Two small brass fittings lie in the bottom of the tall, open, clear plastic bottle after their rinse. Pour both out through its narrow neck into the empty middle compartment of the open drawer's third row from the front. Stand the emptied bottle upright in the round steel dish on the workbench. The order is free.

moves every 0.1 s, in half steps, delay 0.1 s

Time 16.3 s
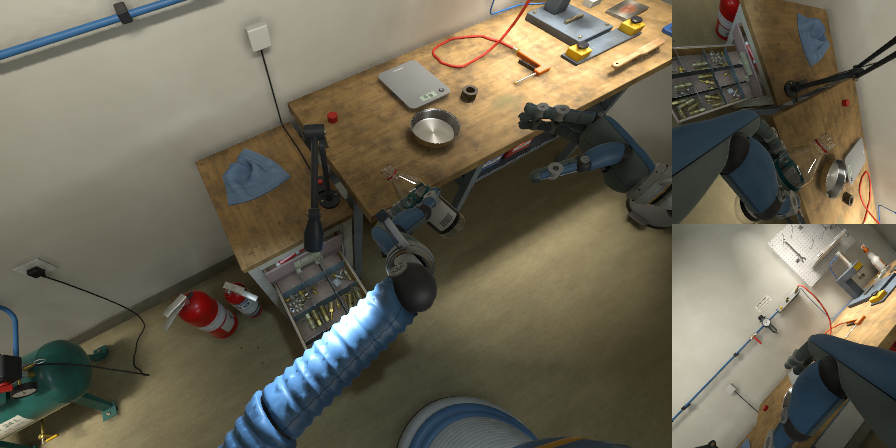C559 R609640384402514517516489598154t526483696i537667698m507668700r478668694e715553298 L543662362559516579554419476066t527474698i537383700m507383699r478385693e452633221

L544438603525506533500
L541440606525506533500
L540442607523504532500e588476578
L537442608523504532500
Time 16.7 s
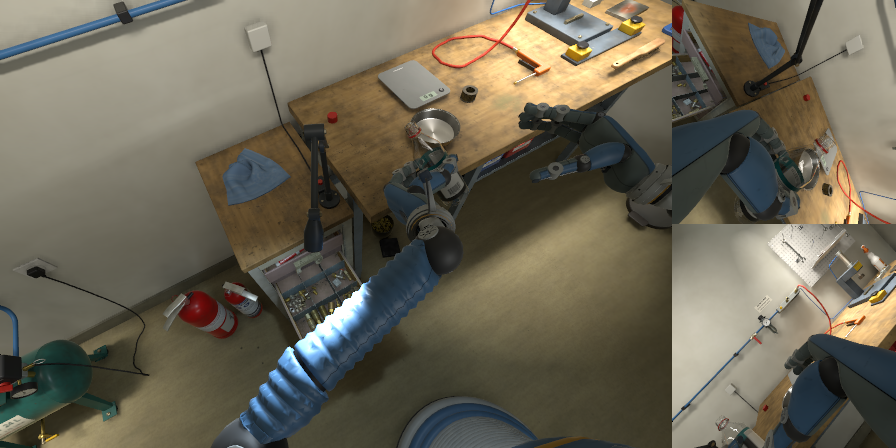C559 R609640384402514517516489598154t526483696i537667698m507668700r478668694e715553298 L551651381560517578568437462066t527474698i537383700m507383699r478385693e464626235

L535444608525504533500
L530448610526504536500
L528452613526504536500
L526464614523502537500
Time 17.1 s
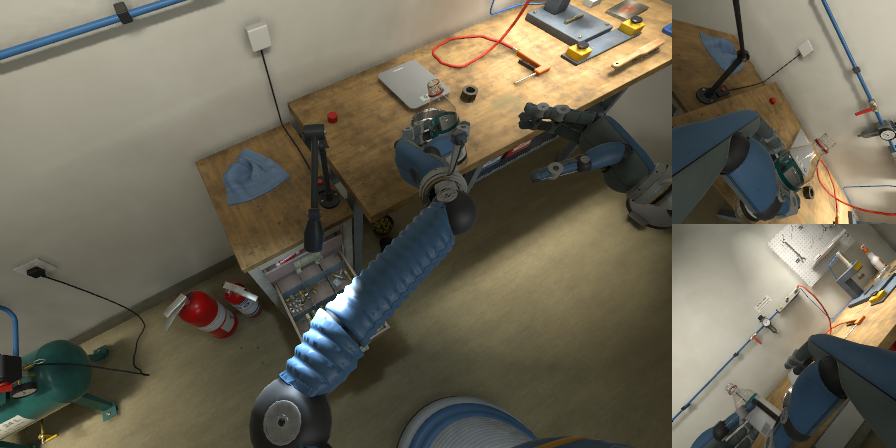C559 R609640384402514517516489598154t526483696i537667698m507668700r478668694e715553298 L559642402560518578577459450065t527474698i537383700m507383699r478385693e479621246

L522474613523502537500
Re498508510 L516492606522502534500e629520555
L512502597521502531500e630530547
L505512577517500525500e621536538
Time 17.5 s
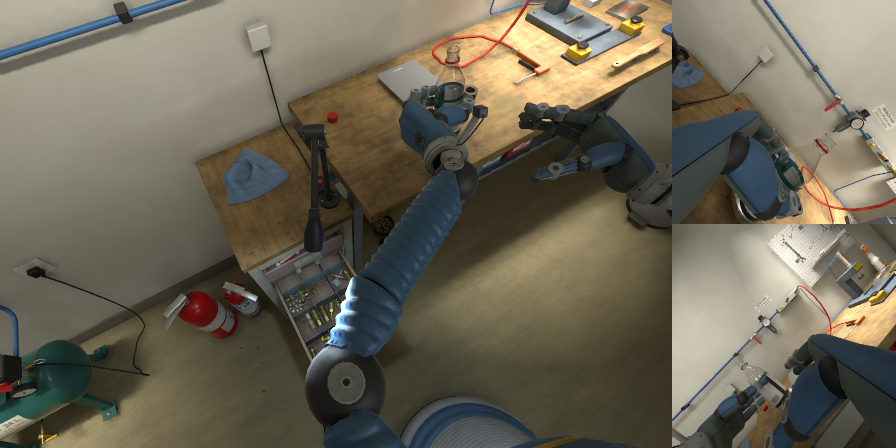C559 R609640384403514517516489598154t526483696i537667698m507668700r478668694e714553298 L564637423560520578580485442065t527474698i537383700m507383699r478385693e498618256

L502516554512498518500e604534527
L497514527507496510500
hold
hold
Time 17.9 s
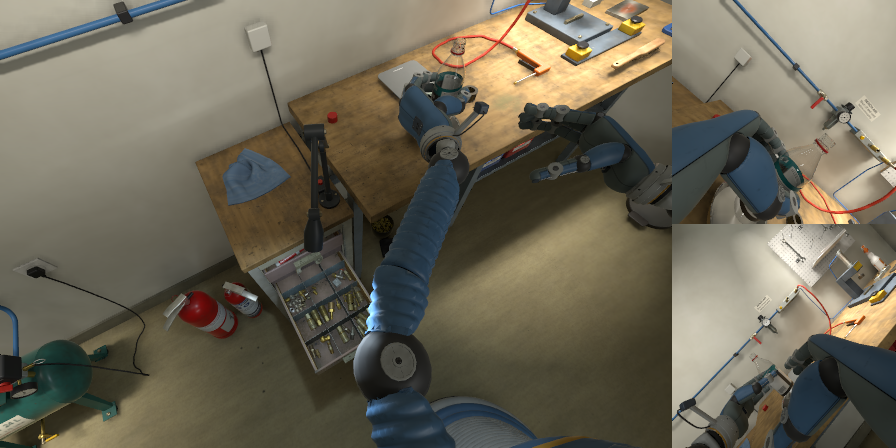C559 R609640384402514517516489598154t526483696i537667698m507668700r478668694e715553298 L565640436559522577579501439065t527474698i537383700m507383699r478385693e513622261

hold
hold
L500498496500498500500
L498502495
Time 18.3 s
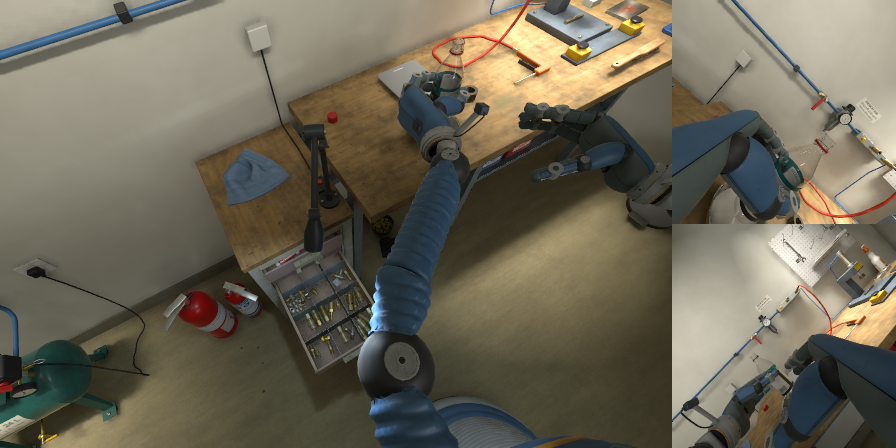C559 R609640383402514517516489598154t526483696i537667698m507668700r478668694e715553298 L565640436558522579580501440065t527474698i537383700m507383699r478385693e514623261

L498506495
L498510495
L498510495
L498510495
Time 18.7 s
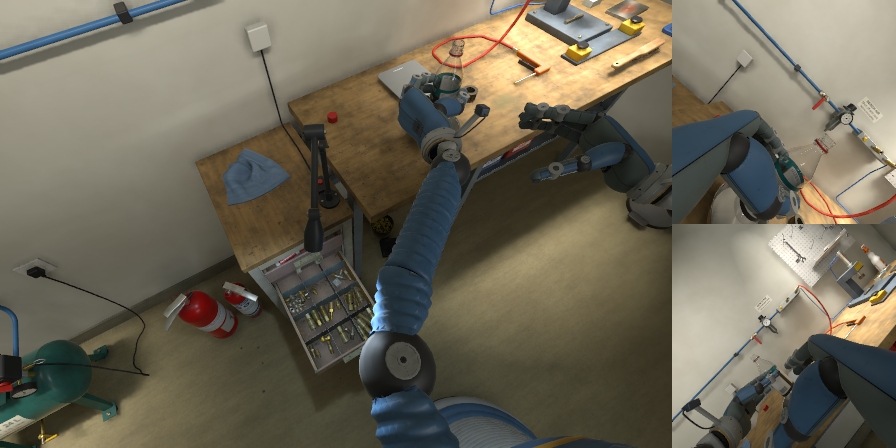C559 R609640384402514517516489598154t526483696i537667698m507668700r478668694e715553298 L565641436557522579581501441065t527474698i537383700m507383699r478385693e514624261

L499510493
L499510493
L501510494
L498510495
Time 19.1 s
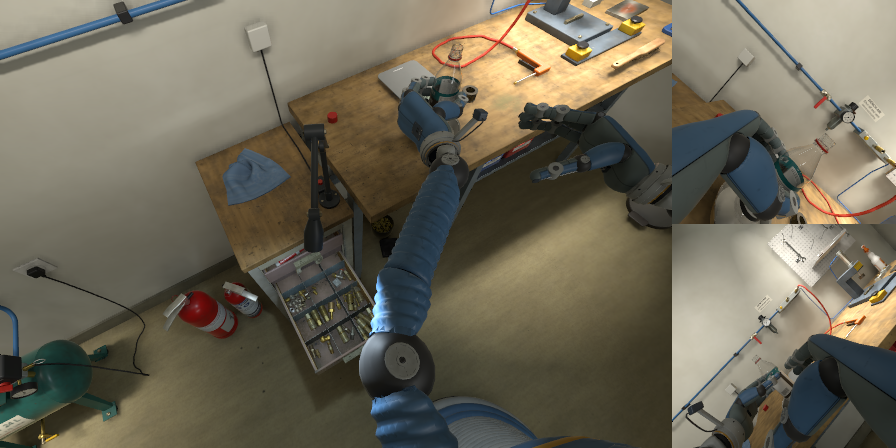C559 R609640384402514517516489598154t526483696i537667698m507668700r478668694e715553298 L565644436557522579581501441065t527474698i537383700m507383699r478385693e514626261

L498510495
L498510495
L498510495
L501510494
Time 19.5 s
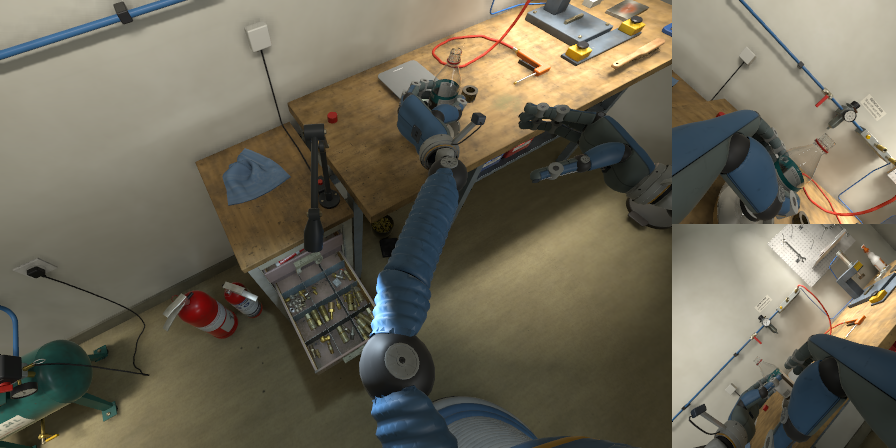C559 R609640384402514517516489598154t526483696i537667698m507668700r478668694e715553298 L565646436557522579581501441065t527474698i537383700m507383699r478385693e514627261

L501510494
L501510494
L498510495
L500508496
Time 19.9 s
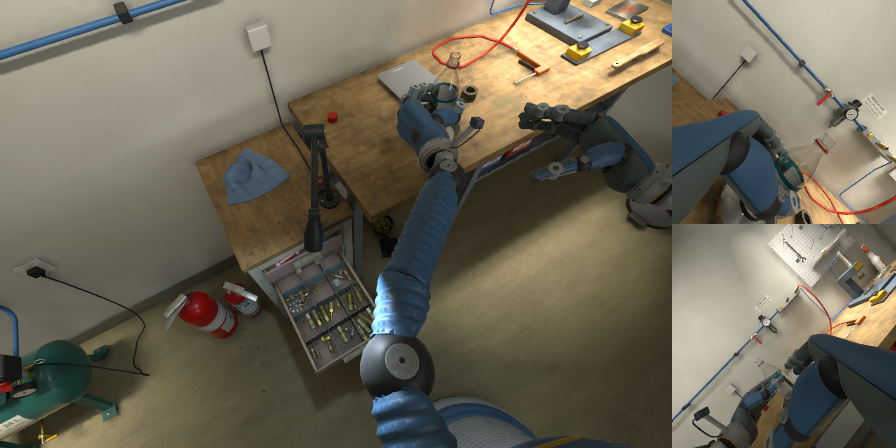C559 R609640384402514517516489598154t526483696i537667698m507668700r478668694e715553298 L565649436557522579581501441065t527474698i537383700m507383699r478385693e515629261

L500506496t501492499
L501506494
L499506493
L498494495
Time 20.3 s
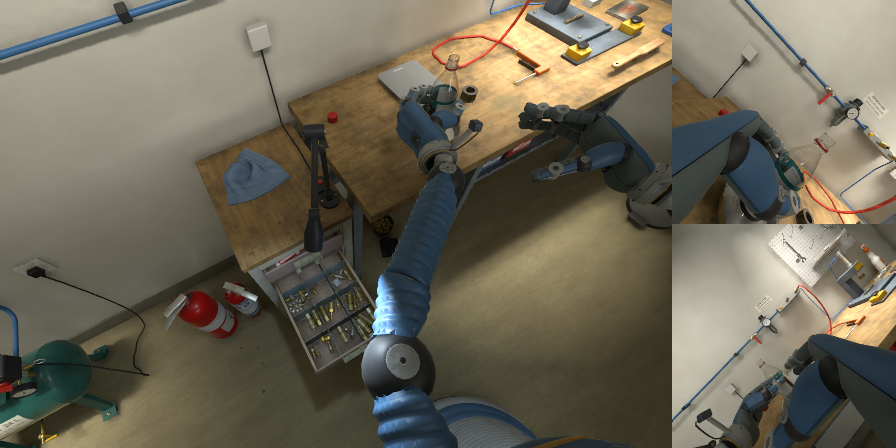C559 R609640383402514517516489598154t526483696i537667698m507668700r478668694e715553298 L565650436557522579581502441065t528474698i537383700m507383699r478385693e515630261

hold
hold
hold
hold
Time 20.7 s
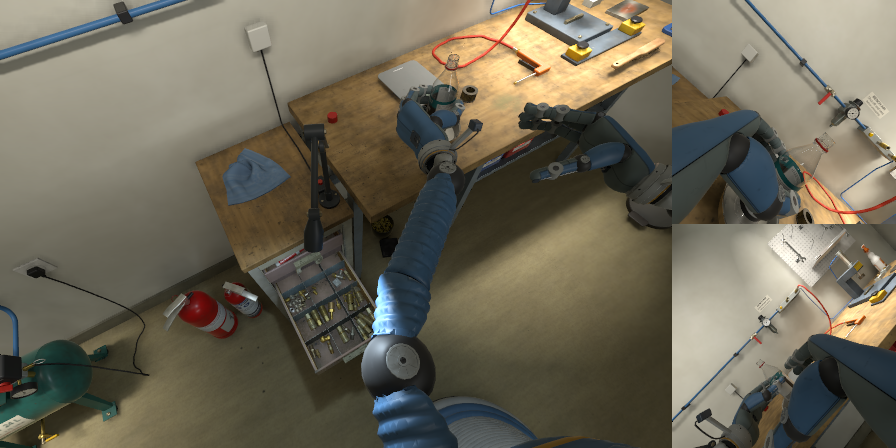C559 R609640384402514517516489598154t526483696i537667698m507668700r478668694e715553298 L565650436557522579581501441065t528474698i537383700m507383699r478385693e515629261

hold
Lt499494499
L499496493t500497500i500501500m500501500
Lt500501500i500499500m500499500r500499500
Lt500502500i500498500m500498500r500498500
Lt500503500i500497500m500497500r500496500
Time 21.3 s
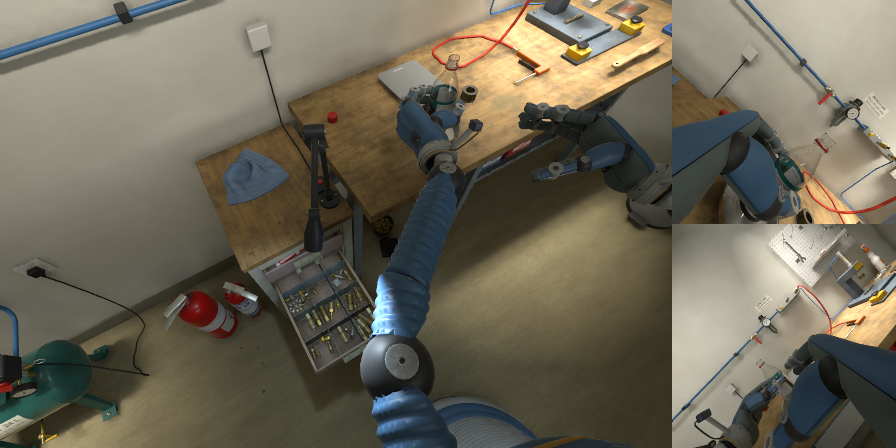C559 R609640384402514517516489598154t526483696i537667698m507668700r478668694e715553298 L565650436557522579581501441067t528475698i537382700m507383700r478385693e515629261

L497496492t500503500i500496500m500496500r500496500
L490492483t500509500i500489500m500488500r500486500
L479488469t499515500i500482500m500481500r500481501
L462482448t499514500i500482500m500481500r500480500
